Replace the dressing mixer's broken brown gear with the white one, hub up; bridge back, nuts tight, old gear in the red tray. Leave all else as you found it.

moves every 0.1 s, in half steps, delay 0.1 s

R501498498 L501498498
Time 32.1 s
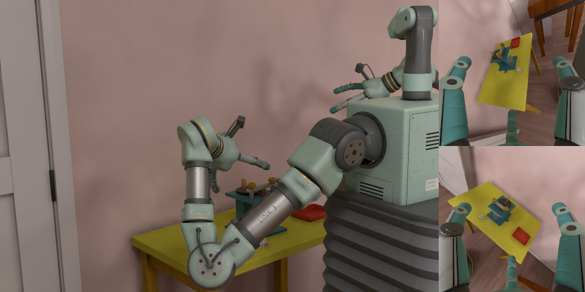C511 R592558677425553539553514584142t500418647i571541647m429541647e697555675 L506580598537545581591501458142t500582647i571459647m429459647e492614517

B504500502
B513500507
B525500514
B537501521
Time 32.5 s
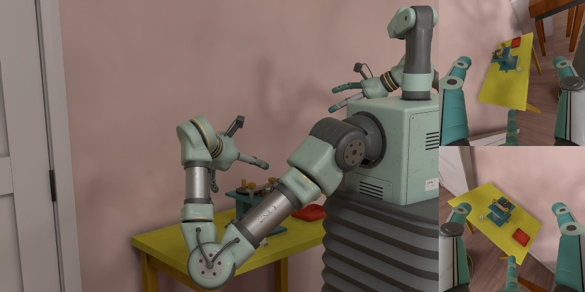C511 R590558678424553538552513585142t500418647i571541647m429541647e695555678 L505579598536545582591501459142t500582647i571459647m429459647e491614518

B546502526
B551502528
B552501528
B548501527
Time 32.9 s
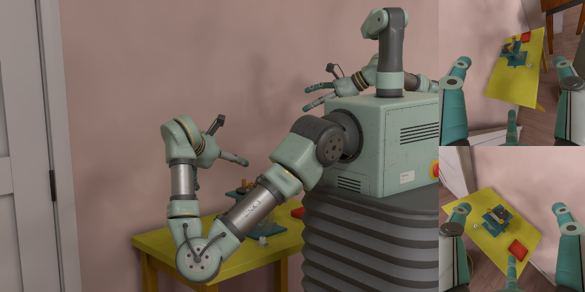C511 R570559694422554532545514588142t500418647i571541647m429541647e677555698 L491580608530545584594500466142t500582647i571459647m429459647e484614525

B541501523
L509494491 B530501517
B517501510
hold
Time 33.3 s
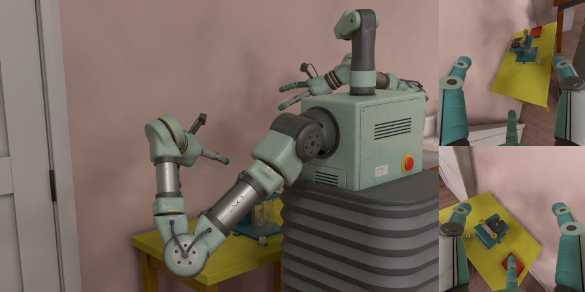C511 R553559705420554527540514591142t500418647i571541647m429541647e659555716 L480580614525545585596500472142t500582647i571459647m429459647e478614531

hold
hold
hold
R497502507
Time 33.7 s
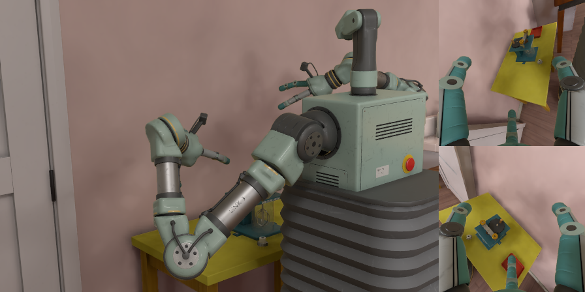C511 R554558703420553527540513591142t500418647i571541647m429541647e657555718 L481579612525545586596501472142t500582647i571459647m429459647e477614531

hold
hold
hold
hold
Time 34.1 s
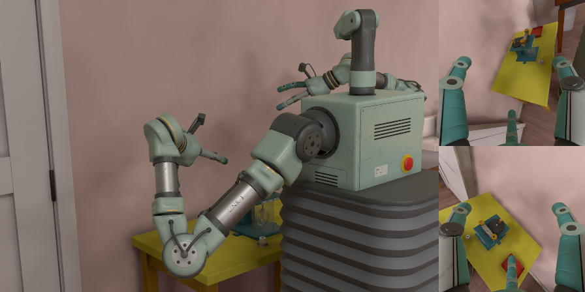C511 R553558704420554527540514591142t500418647i571541647m429541647e657555718 L480580613525545586596501472142t500582647i571459647m429459647e477614531

R506502505485510504500t500507500i494496500m506496500 L516492514499514502500t500492500i493504500m507504500
R511510514469522505500t500512500i490494500m510494500 L528488535498530504500t500488500i489506500m511506500
R517520521450534507500t500511500i490494500m510494500 L545482563495552506500t500489500i490506500m510506500e437456563
R524526520440540509500t500509499i491495499m509495499 L560482584492566507500t500491500i491505500m509505500e424442595
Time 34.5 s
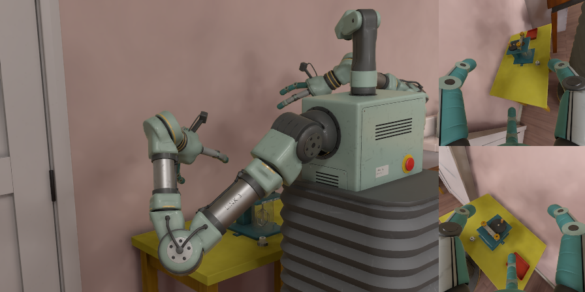C511 R554559705421555527546524586129t500427647i563536647m437536647e658556718 L483579616533546582593502462129t500573647i562464647m438464647e475612533

R527528517435542511500t500506500i491495500m509495500 L568486599486568511500t500494500i490506500m510506500e420434630
R528528516435544511500t500505500i490495500m510495500 L569494606479560517500t500495500i490506500m510506500e427430649
R526526515435548511500t500506500i490494500m510494500 L568504614475548524500t500495500i491506500m509506500e442426660
R527524513435550511500t500507500i490494500m510494500 L567512620474538532500t500493500i490506500m510506500e458424668
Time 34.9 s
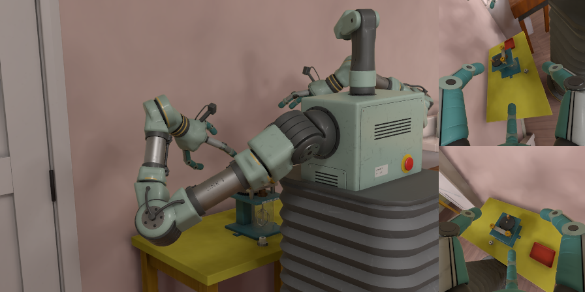C511 R558565709424560525562555556107t500435647i552530647m448530647e662560716 L494577633557556560571502430106t500564647i551470647m449470647e462602552

R527524513433554510500t500508500i490494500m510494500 L565520624478530541500t500492500i490506500m510506500
R527522513435556511500t500508500i490494500m510494500 L566524627483524550500t500492500i490505500m510505500
R524522514435558511500t500508500i490494500m510494500 L570526624492524558500t500492500i490506500m510506500
R523520513437560512500t500508500i490494500m510494500 L575528617500528566500t500491500i489506500m511506500e518412653
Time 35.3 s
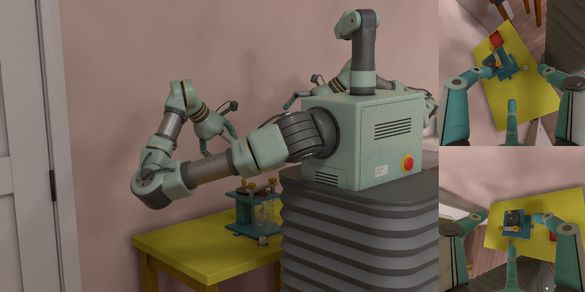C511 R563569711428565524568573509082t500445647i540523647m460523647e665563714 L505582653550576541556508417082t500555647i540477647m460477647e456588580

R521520512439560513500t500508500i489494500m511494500 L577532609506532571500t500491500i489506500m511506500
R522520510439562511500t500511500i489494500m511494500 L577536599509536575500t500489500i489506500m511506500e538394631
R520518509441564512500t500512500i495497500m505497500 L567542583507536574500t500488500i495503500m505503500e539382609
R519518511441564512500t500512500i495497500m505497500 L555548566502534570500t500488500i495503500m505503500e546374595
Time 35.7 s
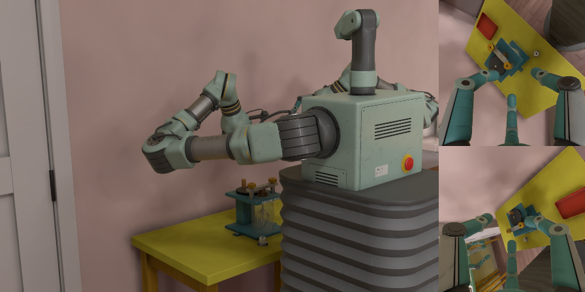C511 R567573714431568525556572459056t500457647i528516647m472516647e667565713 L517588672522591536531528409055t500543647i528484647m472484647e461572605

R517516510445566514500t500512500 L534546545499526557500t500487500e544392572
R517518510445566514500t500502499i496498499m504498499 L514536527497520543500t500497499i494504498m506504498e535418548
R517518510447568513500t500501500i499499500m501499500 L501522512499512526500t500499500i499501500m501501500e518450522
R515520510447568513500t500502500i498499500m502499500 L497512501t500497500
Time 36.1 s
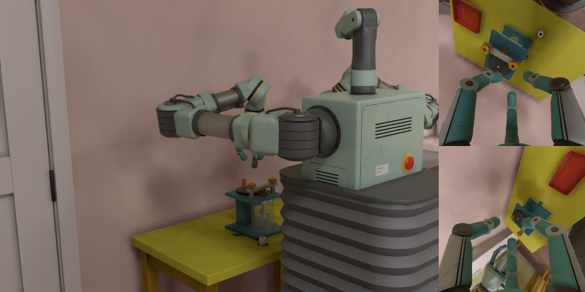C511 R570577717436572527527554420043t500467646i524514647m476514647e668567712 L522596680497594534506534406040t500532647i523487646m477487646e468552619

R515518511449570514500t500507499i495497498m505497498 L499502497
R515518511451570514500t500501500i500501500m500501500 Li501499500m499499500
R516520512452572513500t500502500i501501500m499501500
R516520512454572513500
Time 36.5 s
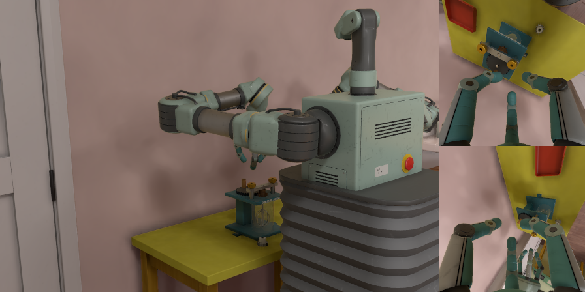C511 R573581719442575530486528405038t500470646i522513646m478513646e668569712 L522597681494594534503534406039t500528647i524486647m476486647e469549620

R516522512456574514500t500502500
R516522512457576515500
R514522513458576513500
R513522515460578514500
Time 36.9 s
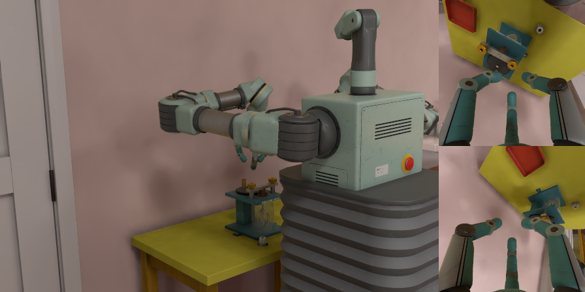C511 R576585722449579534445500417039t500472646i523514646m477514646e666572712 L522597681494594534504534406040t500528647i524486647m476486647e469549620

R512522517463578513500
R514522518465578514500
R516524518467580513500
R513526519468580511500e485502508
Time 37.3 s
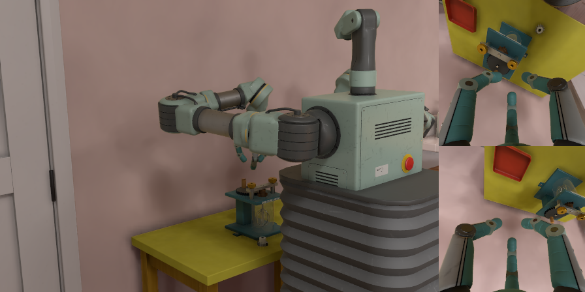C511 R579590726459583537415478453039t500472646i523514646m477514646e663575713 L522597681494594534504534406040t500528647i524486647m476486647e469549620

R513528519471582510500e482494509
R514528522472582509500e484488510
R515530520474580508500e480494508
R513532519478574505500
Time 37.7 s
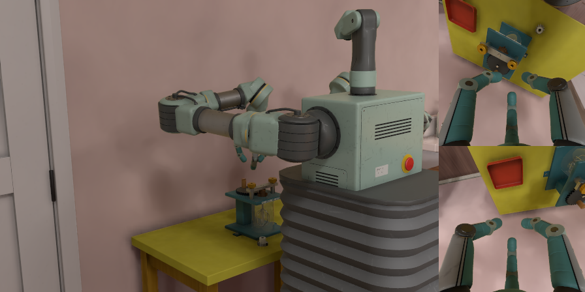C511 R581595730472588538405468503039t500472646i523514646m477514646e661574715 L522597681494594534504534406040t500528647i524486647m476486647e469549620

R511526514486560502500 L499498497500502500500
R507522508489542499500
R505512504494526499500 L500498496
hold
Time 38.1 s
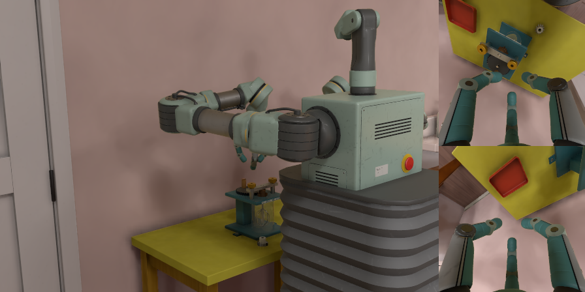C511 R584600733483591537412469537039t500472646i523514646m477514646e658574716 L522597681495594534503534406040t500528647i524486647m476486647e469549620

R501498498
hold
R502496496502502501500
L501498498500498500500
hold
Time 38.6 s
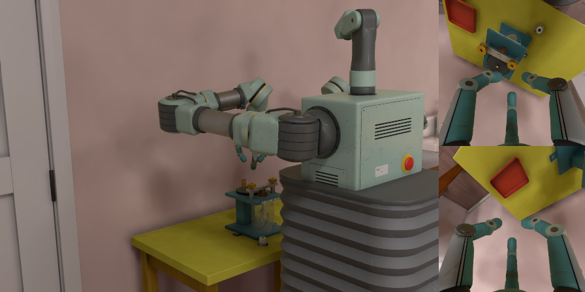C511 R584601733485592537414469541039t500472646i523514646m477514646e657575716 L522597681495594534503534406040t500528647i524486647m476486647e469549620

R499496497500500500500
hold
hold
hold
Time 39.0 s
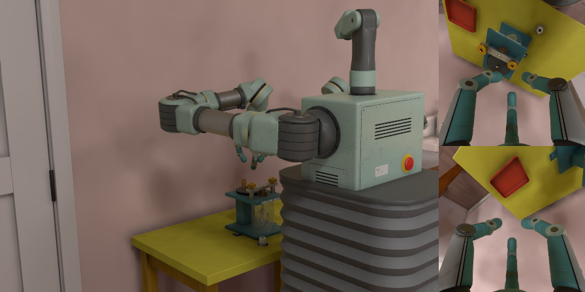C511 R584601733485592537414469541039t500472646i523514646m477514646e657575716 L522597681494594534504534406040t500528647i524486647m476486647e469549620

hold
R498496495 L498496495
R499494493 L499494493
hold
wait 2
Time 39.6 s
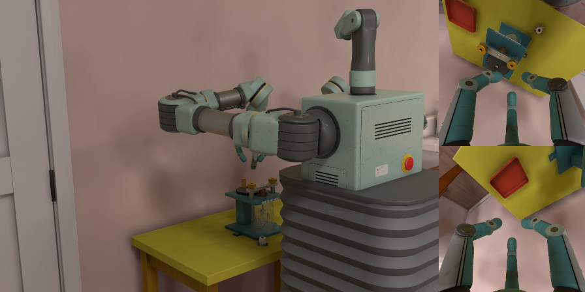C511 R584600732485592537414469541039t500472646i523514646m477514646e657574716 L522597680494594534504534406040t500528647i524486647m476486647e469549620

hold
L498506504492500498500
L499516511484500497500
L496532522471500495500
L497542530463500494500
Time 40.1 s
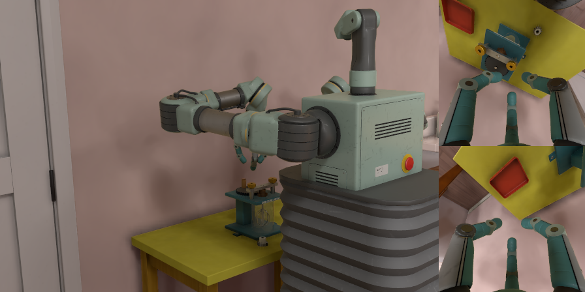C511 R584600732485592537414469541039t500472646i523514646m477514646e657574716 L522598681495596528504528404040t500528647i524486647m476486647e470549621

L495550533460500492500
L497554530461500493500
L497556521471500495500
L499556511484500497500t500495500i496502500m504502500
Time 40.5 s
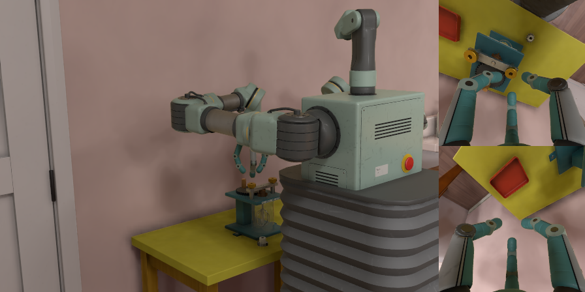C511 R584601733485592537414469541039t500472646i523514646m477514646e657574716 L522608687499600505505505400040t500528647i524486647m476486647e476551628

L499550502494500499500t500494500i496503500m504503500
L499540497t500494500i496503500m504503500
L499524497t500494500i495503500m505503500
L499510497t500494500i495502500m505502500
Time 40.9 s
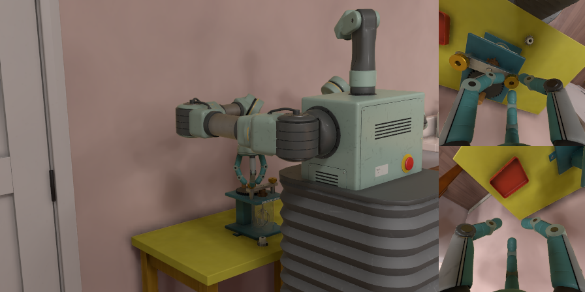C511 R584600732485592537414469541039t500472646i523514646m477514646e657574716 L521616688500600500505500400029t500522647i520489647m480489647e479555631

Lt500494500i495502500m505502500
Lt500500499i499500500m505503500
Lt500496498i496503498m504503498
L501500498500502500500t500493496i491505495m508505495
Lt500490496i489506494m509506494
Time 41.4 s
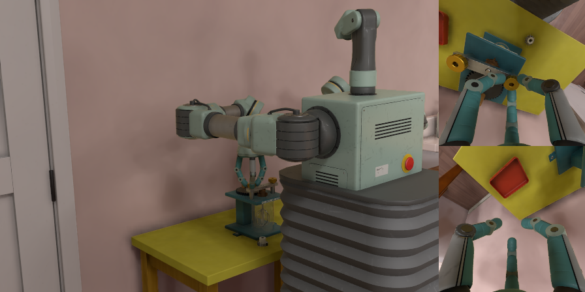C511 R584600732485592537414469541039t500472646i523514646m477514646e657574716 L521617688500600500505500400024t500519647i518490647m483490648e479556631

Li490505495
L499498497500498500500
L499496497500484500500i491506496m510505496e504516502
L500498500501464498500m510505495
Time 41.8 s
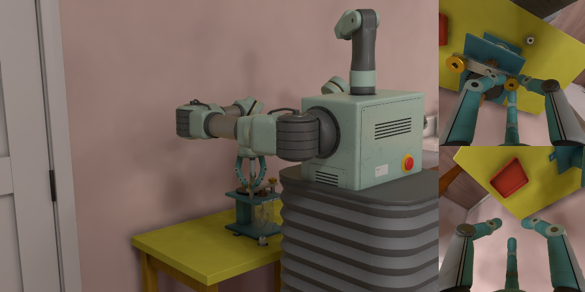C511 R584601732485592537414469541039t500472646i523514646m477514646e657574716 L522617688500600500504500400022t500518647i517490646m483491646e479556631

L500498500503428499500m510506495
L500496500502396501500i490507495m511506495
L500496500502374501500t500490496i490506495
L500498500500364500500e507536503
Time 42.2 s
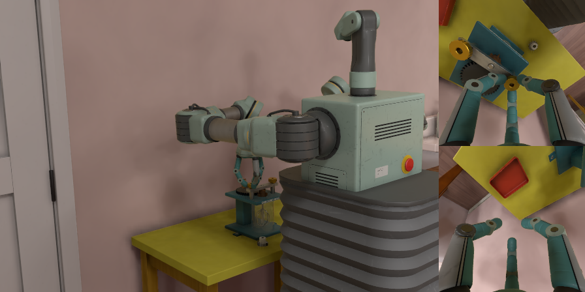C511 R584600732485592537414469541039t500472646i523514646m477514646e657575716 L522617688500600500538500407022t500519647i517491646m483491646e479560631

L498498499500364500500
L498498499500364500500
L498498499502364501500
L498496499502362501500
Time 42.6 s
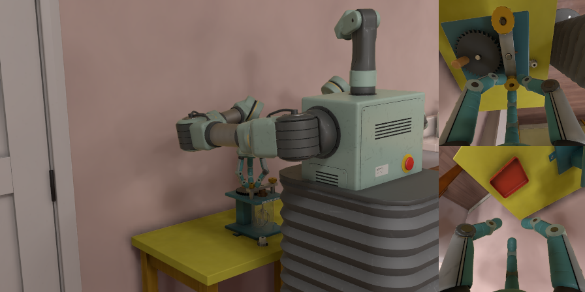C511 R584600732485592537414469541039t500472646i523514646m477514646e657574716 L522617688500600499593499462022t500519647i516491646m483491646e480565632

L499498497502362501500e505518503
L499496497500362500500
L499498497500364500500e502504501
L499498497500364500500e502502501
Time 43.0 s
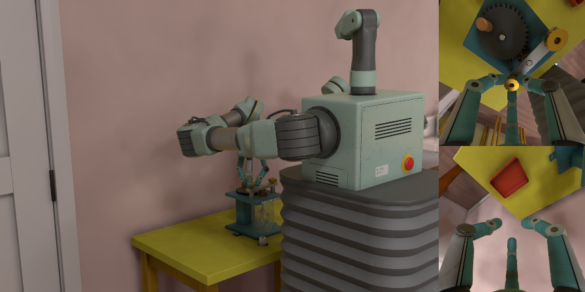C511 R584601732485592537414469541039t500472646i523514646m477514646e657574716 L522617688500600500591500541022t500518647i516490646m483491646e480569632

L499496497500364500500e500496500
L499496497500364500500e502500501
L499498497500364500500e502502501
L499498497500364500500e500498500
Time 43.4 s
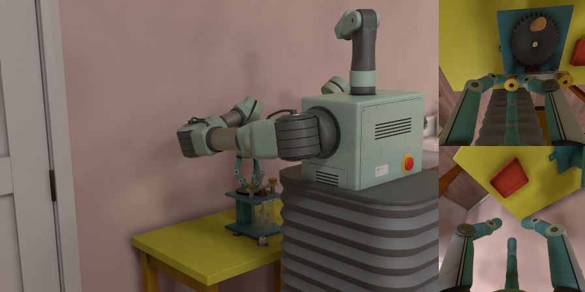C511 R584600732485592537414469541039t500472646i523514646m477514646e657574716 L522617688501600500533500594022t500518647i516490646m483490646e480569632

L499498497500364500500i491508496e503498504
L499496497500364500500e505502504
L499496497500362500500e502502501
L499498497500362500500e502502501
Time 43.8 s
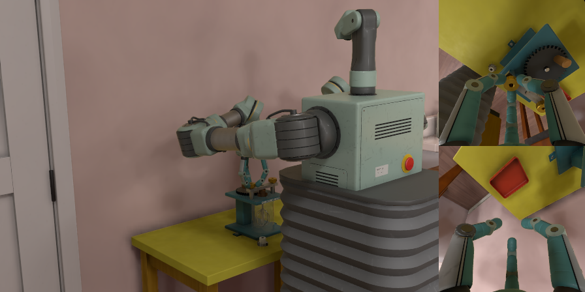C511 R584600732485592537414469541039t500472646i523514646m477514646e657574716 L522617688500600500455500589022t500518647i517490647m484490646e480569632

L500498496500364500500i489507494m510508494e500498500
L500498496500364500500e505502504
L500498496500364500500e505502504
L501496498500364500500e502500501
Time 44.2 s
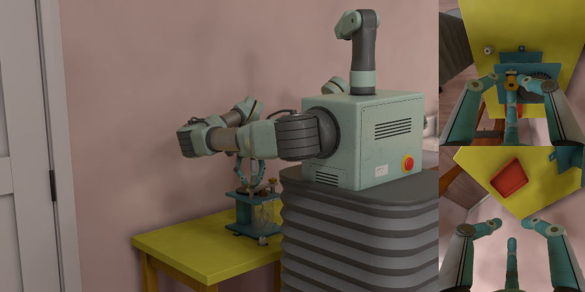C511 R584601732485592537414469541039t500472646i523514646m477514646e657574716 L521617688500600500404500529022t500518647i517490646m484490646e480569631

L501496498501364498500e500498500
L501496498501364498500e500498500
L501496498500364500500
L501496498500364500500e507514503
